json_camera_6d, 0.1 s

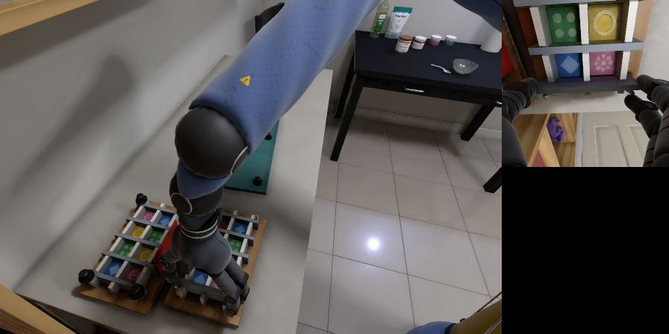R -97 244 543, -7 81 59, 93 27 -25, 123, tips 0 -74 177, 15 76 178, -15 67 179. Base. Camera 623, 3 -71 -70
{"arm": {"position": [-0.097, 0.244, 0.543], "rotation": [0.361, -0.527, 0.769, 0.929, 0.269, -0.252], "gripper": 0.123, "thumb": [0.000, -0.074, 0.177], "index": [0.015, 0.076, 0.178], "middle": [-0.015, 0.067, 0.179]}, "base": [0.000, 0.000, 0.000]}

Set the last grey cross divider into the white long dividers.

{"arm": {"position": [-0.097, 0.247, 0.545], "rotation": [0.361, -0.526, 0.770, 0.929, 0.269, -0.252], "gripper": 0.108, "thumb": [0.000, -0.067, 0.178], "index": [0.015, 0.066, 0.180], "middle": [-0.015, 0.067, 0.179]}, "base": [0.000, 0.000, 0.000]}
